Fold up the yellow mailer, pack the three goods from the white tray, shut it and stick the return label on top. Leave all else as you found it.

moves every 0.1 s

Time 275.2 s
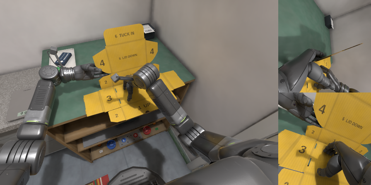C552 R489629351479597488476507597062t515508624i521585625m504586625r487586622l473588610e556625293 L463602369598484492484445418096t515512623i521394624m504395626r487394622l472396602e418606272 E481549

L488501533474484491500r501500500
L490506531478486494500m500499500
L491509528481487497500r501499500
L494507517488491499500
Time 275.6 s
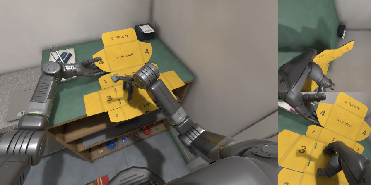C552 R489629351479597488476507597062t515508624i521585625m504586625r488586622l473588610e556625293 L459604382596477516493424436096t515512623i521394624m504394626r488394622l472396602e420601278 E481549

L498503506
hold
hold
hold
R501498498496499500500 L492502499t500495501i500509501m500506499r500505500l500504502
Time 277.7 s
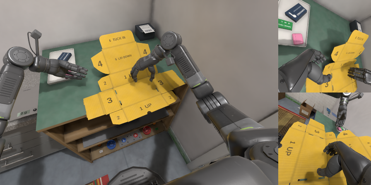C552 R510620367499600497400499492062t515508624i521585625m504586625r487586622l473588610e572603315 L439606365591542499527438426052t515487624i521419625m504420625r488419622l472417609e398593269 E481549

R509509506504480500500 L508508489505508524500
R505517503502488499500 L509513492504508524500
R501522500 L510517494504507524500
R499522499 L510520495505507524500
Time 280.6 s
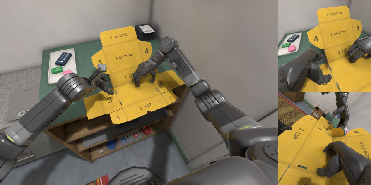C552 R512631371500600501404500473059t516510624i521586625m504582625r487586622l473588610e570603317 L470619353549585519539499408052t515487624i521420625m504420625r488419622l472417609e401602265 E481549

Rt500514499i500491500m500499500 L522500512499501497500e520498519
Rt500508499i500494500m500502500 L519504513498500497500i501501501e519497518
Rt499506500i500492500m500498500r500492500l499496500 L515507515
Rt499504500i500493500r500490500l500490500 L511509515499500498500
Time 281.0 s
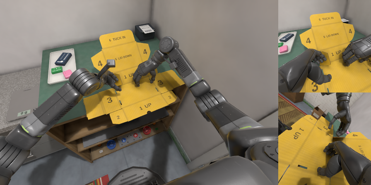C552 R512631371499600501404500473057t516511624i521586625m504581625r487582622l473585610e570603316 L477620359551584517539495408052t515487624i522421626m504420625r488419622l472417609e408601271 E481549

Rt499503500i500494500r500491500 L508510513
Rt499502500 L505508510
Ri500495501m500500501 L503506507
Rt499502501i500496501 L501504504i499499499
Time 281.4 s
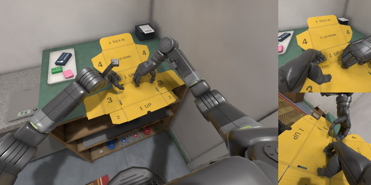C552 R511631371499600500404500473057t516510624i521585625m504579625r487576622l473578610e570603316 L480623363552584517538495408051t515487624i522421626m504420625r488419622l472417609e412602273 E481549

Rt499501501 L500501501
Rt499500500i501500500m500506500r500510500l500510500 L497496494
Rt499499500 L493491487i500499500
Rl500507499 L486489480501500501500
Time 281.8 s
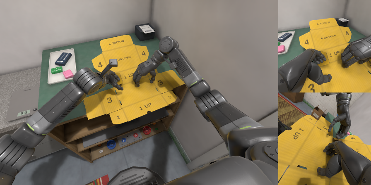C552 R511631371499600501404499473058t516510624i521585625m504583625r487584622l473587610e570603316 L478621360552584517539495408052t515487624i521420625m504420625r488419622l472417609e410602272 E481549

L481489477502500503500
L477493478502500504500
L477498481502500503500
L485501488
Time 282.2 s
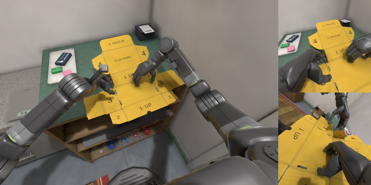C552 R511631371499600501404500473059t516510624i521585625m504584625r487586622l473588609e570603316 L469619352548585520539500408052t515487624i521420625m504420625r488419622l472417609e402602265 E481549

L494501495
Ri500500501
hold
hold
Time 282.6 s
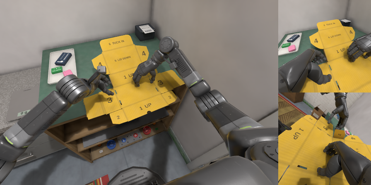C552 R511631371499600500404499473059t516510624i521585625m504585625r487586622l473588609e570603316 L469619351548585520539500408052t515487624i521420625m504420625r488419622l472417609e401602264 E481549

hold
Rt499501500i500496500m500495500r500490500l500490500
L499501501
hold
hold
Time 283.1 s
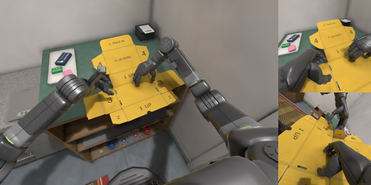C552 R511631371499600500404499473058t516510624i521584625m504581625r487576622l473578609e570603316 L469619352548585520539500408052t515487624i521420625m504420625r488419622l472417609e401602264 E481549

hold
L491494492e493494499
L484487483
L489478474500500501500
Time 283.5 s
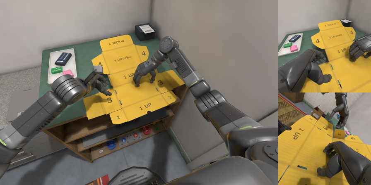C552 R511631371499600500404499473058t516510624i521585625m504581625r487576622l473578609e570603316 L467618350548585520539500408052t515487624i521420625m504420625r488419622l472417609e397601262 E481549

L503474468502501502500
L518479470507502505500
Rr500502500l500506501 L527491474512502509500
Rr500499500l500499500 L535504479517503513500
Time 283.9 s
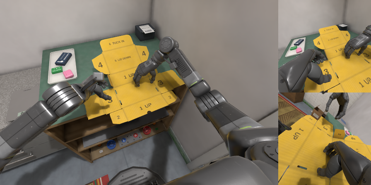C552 R512631371499600500404499473057t516510624i521584625m504580625r487576622l473580610e570603316 L471609338542586527537511408052t515487624i521420625m504420625r488419622l472417609e397601261 E481549

L539511482521504516500e525516509
L541514484522504517500
L541514484523504517500
L541515484523505517500
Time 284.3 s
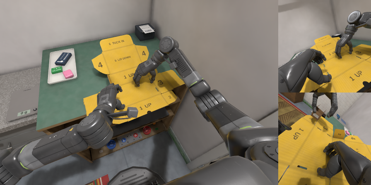C552 R511630371499600500404499473057t516510624i521585625m504580625r487575622l473577609e570603316 L486613332525582551526545415052t515487624i521420625m504420625r488419622l472417609e407608263 E481549

L540516484523505518500e532516505
L540515484523504517500e533513507
L538515485523504516500e533511506
L533517488519504514500e529510504
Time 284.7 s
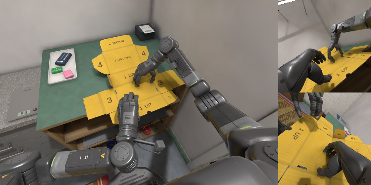C552 R511631371499600500404499473057t516510624i521585625m504580625r487575622l473577609e570603317 L502619326510566574506574433052t515487624i521420625m504420625r488419622l472417609e419615264 E481549

L526519491515503511500e524508503
L517520495508502506500e518506501
L510522499503501502500e513505499
L504520503
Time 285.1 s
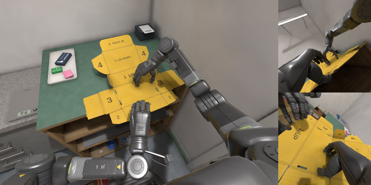C552 R511631371499600500404499473057t516510624i521585625m504580625r487575622l473577609e569603317 L510627324506556583496583444052t515487624i521420625m504420625r488419622l472417609e426618264 E481549

L501516505
Rr500503500l500507500 L497509509
Rt499499500i500501500m500505500r500511500l500509500 L495503512500500500500
Rl500510500 L493498512
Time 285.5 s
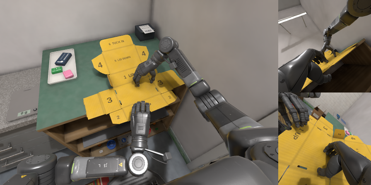C552 R511631371499600500404499473057t516510624i521585625m504581625r487579622l473583609e569603317 L510632328506556583496583444052t515487624i521420625m504420625r488419622l472417609e426618264 E481549

Rt499501501i500496501m500499501r500496500l500495500 L494494509499501500500
L495488507493504499500e491489510
L496483506486508498500e485483514
Rt499499500i500501500m500503500r500509500l500509500 L495479507482510497500e481478516
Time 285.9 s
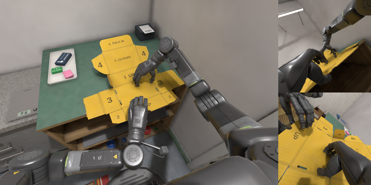C552 R511630371499600501404499473058t516510624i521584626m504582625r487576622l473578609e569603317 L508628331511564576494577437054t515488624i521420625m504420625r488419622l472417609e421614267 E481549

L494480509481510497500e481475517
L493482512481510497500t498497500
L493482514481509497500t498495500
Rt499500500i500496500m500496500r500490499l500489500 L490484515482506497500
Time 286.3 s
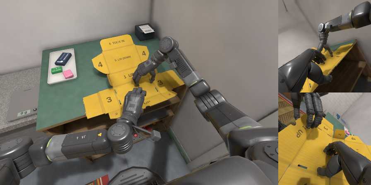C552 R511631371499600501404499473058t516511624i520586625m504584625r487586622l472588610e569603317 L507621335523580555487558420055t517490624i521420625m504420625r488419622l472417609e413604273 E481549

L489485515484503497500t497494500
L487488516486500497500t497494500e494475515
L486490516487497497500t496494500
L485492517488495497500
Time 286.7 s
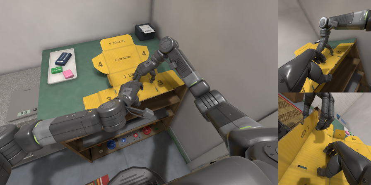C552 R511630371499600501404499473058t516510624i520585625m504582625r487576621l472577610e570603316 L503617340528589537488541410052t517487625i521420625m504420625r488419622l472417609e410595277 E481549

L484494518489495497500t495495499
L483497519489494496500
L483500519489494496500t495495499
L483503520490494496500t495496499
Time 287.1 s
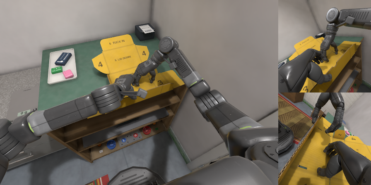C552 R511631371499600501404499473058t516510624i520585625m504582625r487576621l472577610e570603316 L498615346531592525497527404052t516486624i521420625m504420625r488419622l472417609e409591279 E481549

L484506519491494496500t494496499
L484509519490493495500e504495505
L484512517490493495500
L485514516492493496500
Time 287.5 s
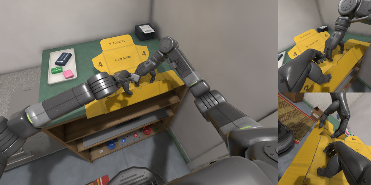C552 R511631371499600501404499473058t516510624i520585625m504582625r487576621l472577610e570603316 L493618352535592516506515401051t515486624i521420625m504420625r488419622l472417609e408589280 E481549

L488514513494495497500t496497500
L497504502500499500500
L505493490506504504500t496498500
L512488481510507507500
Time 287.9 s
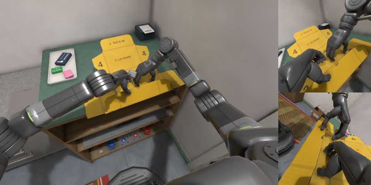C552 R511631371499600501404499473058t516510624i520585625m504582625r487576621l472577610e570603316 L492619354536592514508512401050t513485624i521420625m504420625r488419622l472417609e409590279 E481549

L516489478512508508500
L518493476514508507500t498499500e504503501
L518497474515508506500t501500500e504506499
L518502475515508506500
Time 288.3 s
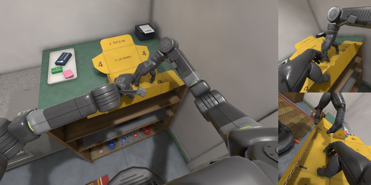C552 R511631371499600501404499473058t516510624i520585625m504581625r487576621l472577610e570603316 L498615345529591528495531405050t511485624i521420625m504420625r488419622l472417609e409591279 E481549

L517505478514507505500t502500500
L511505486509504503500t502501500
L504502494t502502500
hold
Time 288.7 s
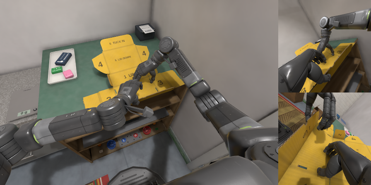C552 R511631371499600501404499473058t516510624i520585625m504581625r487576621l472577610e570603316 L503617340527588539488543410051t514486624i521420625m504420625r488419622l472417609e410595277 E481549

Lt501501500
hold
L493502497499500500500
L478507490496497501500
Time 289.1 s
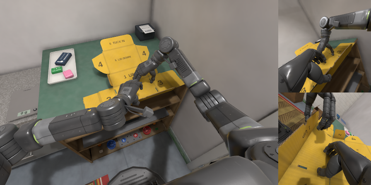C552 R511631371499600501404499473058t516510624i520585625m504581625r487576621l472577610e570603316 L502617339527589538488542410052t515487624i521420625m504420625r488419622l472417609e409595277 E481549

L464511484493495502500e478496487
L457513481491494502500e474493484
L457513482491494503500e474493483
L458514482491494503500e476494482
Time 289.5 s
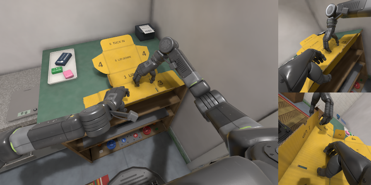C552 R511631371499600501404499473058t516510624i520585625m504581625r487576621l472577610e570603316 L489621333522592531493533406052t515487624i521420625m504420625r488419622l472417609e398593269 E481549

L463512487492495502500e479494484
L472508496495497501500e486494490
L482504504497499501500
L491501506499499501500
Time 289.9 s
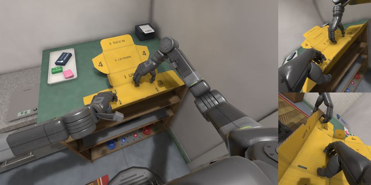C552 R511631371499600501404499473058t516510624i520584625m504581625r487576621l472577610e570603316 L475625329519595524498525403052t515487624i521420625m504420625r488419622l472417609e391591263 E481549

L496498508500503501500
L497494515500514503500
L497490522501523505500
L502489524502528506500
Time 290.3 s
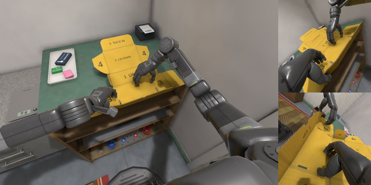C552 R511631371499600501404499473058t516510624i520585625m504581625r487576621l472577610e570603316 L473624335518596520481524405053t515487624i521420625m504420625r488419622l472417609e388585265 E481549

L508490522502528505500e502465520
L512491521502526504500
L515491520501520502500t500497500
L518492517500511500500
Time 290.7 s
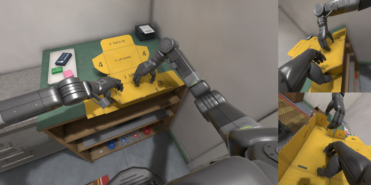C552 R511631371499600501404499473058t516510624i520585625m504581625r487576621l472577610e570603316 L478620344519597516448523418054t515489624i521420625m504420625r488419622l472417609e390573272 E481549

L521493514498504499500
L523497510497501498500t500497500
L524500507497501498500t500496500
L523503503497501498500
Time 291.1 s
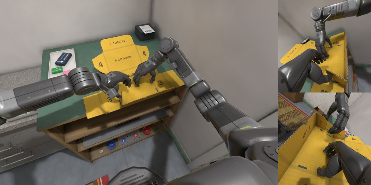C552 R511631371499600501404499473058t516510624i520585625m504581625r487576621l472577610e570603316 L487619348521597512445522419053t515487624i521420625m504420625r488419622l472417609e397571279 E481549

L522504499498500498500
L520505495498500498500e516504511
L517506492
L514506492
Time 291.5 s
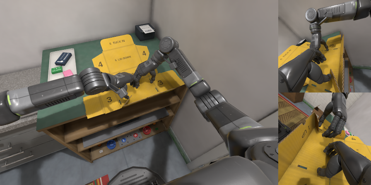C552 R511630371499600501404499473058t516510624i520585625m504581625r487576621l472577610e570603316 L495620347523597509445521419051t514485624i521420625m504420625r488419622l472417609e402572282 E481549

L510505492t501499500
L506503495t501500500
L499500499
L488495506
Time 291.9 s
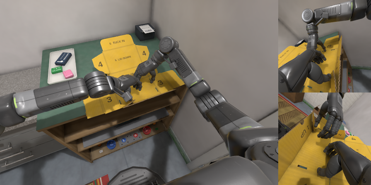C552 R511630371499600501404499473058t516510624i520585625m504581625r487576621l472577610e570603316 L498622345523597509445521419050t514485624i521420625m504420625r488419622l472417609e403574283 E481549

L478492509501500500500t501501500
L471492508502499501500
L468496502503499502500t501502500
L468500496504499503500
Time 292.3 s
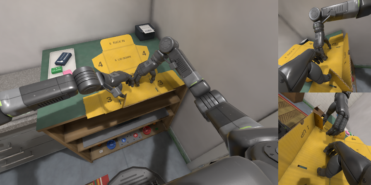C552 R511630371499600501404499473058t516510624i520585625m504581625r487576621l472577610e570603316 L488619348522597511446522419051t515486624i521420625m504420625r488419622l472417609e397571279 E481549

L473502493t500501500
L485502495502499501500
hold
hold
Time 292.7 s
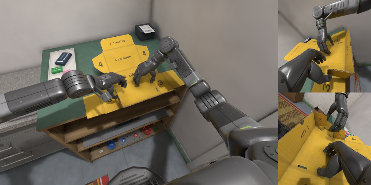C552 R511630371499600501404499473058t516510624i520585625m504581625r487576621l472577610e570603316 L481619347520597515446524419052t515487624i521420625m504420625r488419622l472417609e392571275 E481549

hold
hold
Le505504503
Le506519499
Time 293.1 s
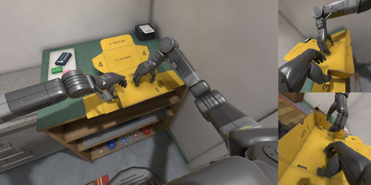C552 R511631371499600501404499473058t516510624i520585625m504581625r487576621l472577610e570603316 L481619347520597515446523419052t515487624i521420625m504420625r488419622l472417609e392572275 E481549

Le509533496
Le512539494
Le516539494
Le519539494
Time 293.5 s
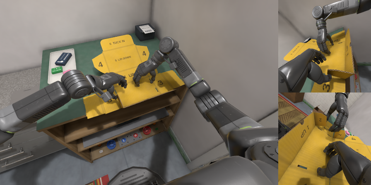C552 R511631371499600501404499473058t516510624i520585625m504581625r487576621l472577610e570603316 L481619347520597515446523419052t515487624i521420625m504420625r488419622l472417609e395586271 E481549

Le521538494
Le524536494
Le527534494
L500500500e531533495
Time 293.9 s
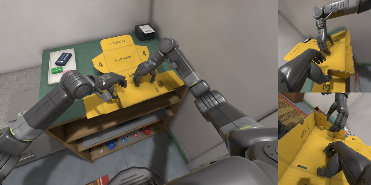C552 R511631371499600501404499473058t516510624i520585625m504581625r487576621l472577610e570603316 L481619347520597515446523419052t515487624i521420625m504420625r488419622l472417609e403601267 E481549

Le534532495
Le535528496
Le525518498
L499500499
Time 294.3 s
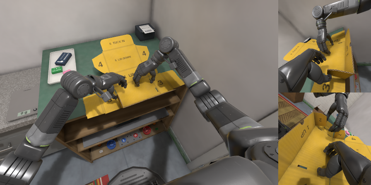C552 R511631371499600501404499473058t516510624i520585625m504581625r487576621l472577610e570603316 L481619347520597515446523419052t515487624i521420625m504420625r488419622l472417609e414612264 E481549

hold
hold
hold
L500490495500501500500
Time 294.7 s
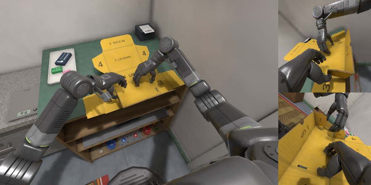C552 R511631371499600501404499473058t516510624i520585625m504581625r487576621l472577610e570603316 L481619347520597515446523419052t515487624i521420625m504420625r488419622l472417609e414613264 E481549

L499480490
L494475485
L487476482
L476478478
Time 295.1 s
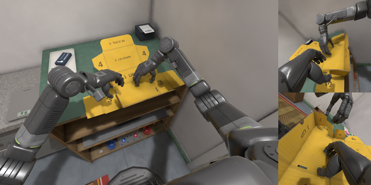C552 R511631371499600501404499473058t516510624i520585625m504581625r487576621l472577610e570603316 L477609341520597515445524420052t515487624i521420625m504420625r488419622l472417609e411610264 E481549

L468482475502499500500
L465491473505496499500
L467501474508493498500
L469516476513489496500
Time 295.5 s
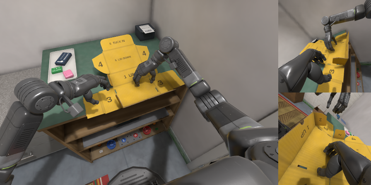C552 R511631371499600501404499473058t516510624i520585625m504581625r487576621l472577610e570603316 L464607331520595525452532418052t515487624i521420625m504420625r488419622l472417609e401612252 E481549

L472527479518485495500
L474533479520483494500e512532416
L476535479521483494500
L478534481518485495500
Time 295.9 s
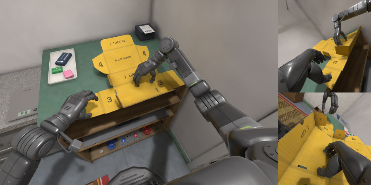C552 R511631371499600501404499473057t516510624i520585625m504581625r487576621l472577610e570603317 L454619324519582554474557422052t515487624i521420625m504420625r488419622l472417609e403623218 E481549

L482533485515488496500
L487530491509492498500
L493527496504496499500
L496523499
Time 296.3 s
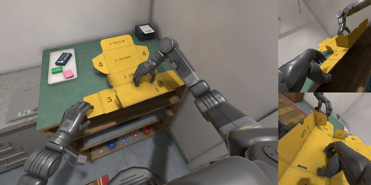C552 R511631371499600501404499473057t516510624i520585625m504581625r487576621l472577610e570603317 L449630321515575565483567427052t515487624i521420625m504420625r488419622l472417609e411626199 E481549

L497522500
L499514505
L500506511
L501500514
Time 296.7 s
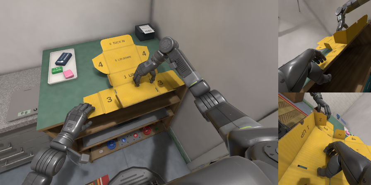C552 R511631371499600501404499473057t516510624i520585625m504581625r487576621l472577610e570603317 L449635324515575565483567427052t515487624i521420625m504420625r488419622l472417609e412626200 E481549

L501499513
L501498510
L501493507500502500500
L500478505498509499500
